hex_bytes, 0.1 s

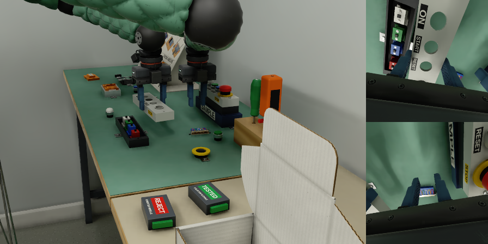R 45 421 1357, 0 100 0, 95 0 32, 30. L -94 413 1308, 0 100 1, 91 -1 41, 58. Base. Camera 498, 0 34 94, 100 0 0

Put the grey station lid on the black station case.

800800800800800800BAD7C880982080380A84A91A800800800
